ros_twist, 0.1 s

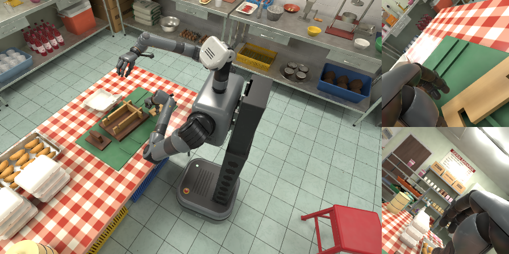R 618 -72 1094, 12 67 -73, 5 73 68, 34, tips 17 21 123, 26 72 125, 6 72 124, -13 40 66. L 484 -109 819, 3 7 -100, -91 41 0, 64, tips 17 -7 124, 27 -87 125, 6 -87 124, -13 -40 66. Base. Camera -90 713 1920, 21 -57 -80, -93 -38 2

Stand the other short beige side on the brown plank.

right_twist: {linear: {x: 0.040, y: -0.032, z: 0.034}, angular: {x: 0.00, y: 0.00, z: 0.00}}
right_gripper: {position: 0.034}
right_thumb: {thumb_x: 0.000, thumb_y: 0.000, thumb_z: 0.000}
right_index: {index_x: 0.000, index_y: 0.000, index_z: 0.000}
right_middle: {middle_x: 0.000, middle_y: 0.000, middle_z: 0.000}
right_ring: {ring_x: 0.000, ring_y: 0.000, ring_z: 0.000}
left_twist: {linear: {x: 0.002, y: 0.003, z: -0.063}, angular: {x: 0.00, y: 0.00, z: 0.00}}
left_gripper: {position: 0.064}
left_thumb: {thumb_x: 0.000, thumb_y: 0.000, thumb_z: 0.000}
left_index: {index_x: 0.000, index_y: 0.000, index_z: 0.000}
left_middle: {middle_x: 0.000, middle_y: 0.000, middle_z: 0.000}
left_ring: {ring_x: 0.000, ring_y: 0.000, ring_z: 0.000}
cmd_vel: {linear: {x: 0.000, y: 0.000}, angular: {z: 0.00}}
